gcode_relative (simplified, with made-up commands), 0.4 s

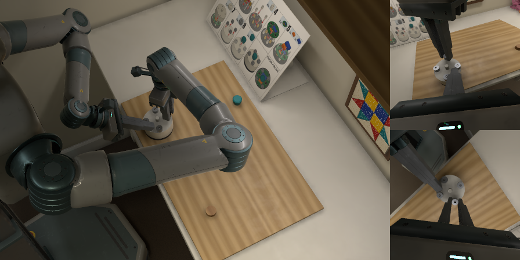R 504 -28 86, 0 0 -100, 86 50 0, 19. L 433 -23 72, 73 -31 -61, -39 -92 0, 0. Base. Camera 34 -846 1534, 30 42 -86, 79 -61 -2

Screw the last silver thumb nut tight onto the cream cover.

T1 G91 G1 X0.2 Y-0.2 Z-8.3 A0.0 B0.0 C-10.5 S13.0
